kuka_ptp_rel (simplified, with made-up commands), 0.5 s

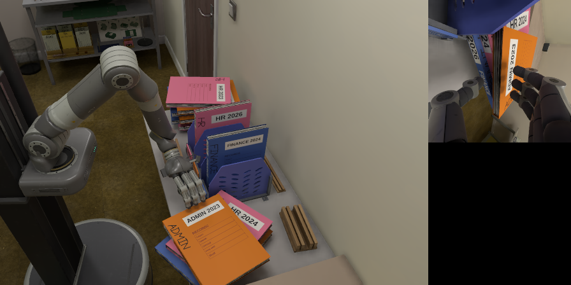R joints 5 42 25 130 -122 81 141, 536 -73 127, 39 -71 -59, 28 -51 81, 59, tips 0 -46 176, 30 36 178, 0 36 178, -30 36 178. Torso joints 732. Base. Camera 578 -915 1181, 3 74 -67, 100 -4 1

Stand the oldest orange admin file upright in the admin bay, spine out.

PTP_REL {A1 1.02, A2 0.79, A3 -1.32, A4 -0.23, A5 -2.56, A6 -1.43, A7 0.65}
GRIP(45.0)
SET_thumb({thumb_x 0.0, thumb_y 4.7, thumb_z -1.0})
SET_index({index_x 0.0, index_y -1.7, index_z -0.6})
SET_middle({middle_x 0.0, middle_y -2.4, middle_z -0.1})
SET_ring({ring_x 0.0, ring_y -2.4, ring_z -0.1})
